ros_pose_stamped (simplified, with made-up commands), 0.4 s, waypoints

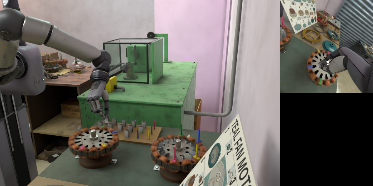R 497 -270 140, 28 -8 -96, -31 -95 -1, 1, tips 13 30 104, 13 50 105, 5 37 59, -8 34 53. Base. Camera 712 -982 449, -13 94 -31, 99 13 -3
pose: {position: {x: 0.4967, y: -0.2703, z: 0.1401}, orientation: {x: 0.976, y: -0.157, z: 0.148, w: 0.020}}
gripper: {position: 0.0009}
thumb: {thumb_x: 0.0126, thumb_y: 0.0298, thumb_z: 0.1039}
index: {index_x: 0.0131, index_y: 0.0497, index_z: 0.1055}
middle: {middle_x: 0.0054, middle_y: 0.0368, middle_z: 0.0594}
ring: {ring_x: -0.0084, ring_y: 0.0338, ring_z: 0.0532}
base: {forward: 0.0000, left: 0.0000, turn_left: 0.000}

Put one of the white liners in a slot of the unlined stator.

pose: {position: {x: 0.5025, y: -0.3250, z: 0.1112}, orientation: {x: 0.968, y: -0.184, z: 0.169, w: 0.030}}
gripper: {position: 0.0000}
thumb: {thumb_x: 0.0131, thumb_y: 0.0315, thumb_z: 0.1034}
index: {index_x: 0.0132, index_y: 0.0481, index_z: 0.1044}
middle: {middle_x: 0.0053, middle_y: 0.0367, middle_z: 0.0591}
ring: {ring_x: -0.0084, ring_y: 0.0337, ring_z: 0.0539}
base: {forward: 0.0000, left: 0.0002, turn_left: 0.000}
